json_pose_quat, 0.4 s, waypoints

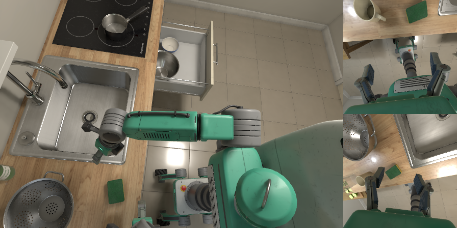R 533 -200 1142, 25 18 -95, -64 -71 -30, 70. L 405 40 1176, 0 0 -100, 0 -100 0, 116. Base. Camera 412 -72 1887, -16 -34 -93, -99 6 15
{"right": {"position": [0.533, -0.200, 1.142], "rotation": [0.130, -0.920, 0.358, -0.088], "gripper": 0.070}, "left": {"position": [0.405, 0.040, 1.176], "rotation": [0.001, -1.000, 0.000, 0.000], "gripper": 0.116}, "base": [0.000, 0.000, 0.000]}

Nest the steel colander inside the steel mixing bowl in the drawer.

{"right": {"position": [0.611, -0.108, 1.108], "rotation": [0.184, -0.845, 0.487, -0.124], "gripper": 0.056}, "left": {"position": [0.406, 0.040, 1.176]}}
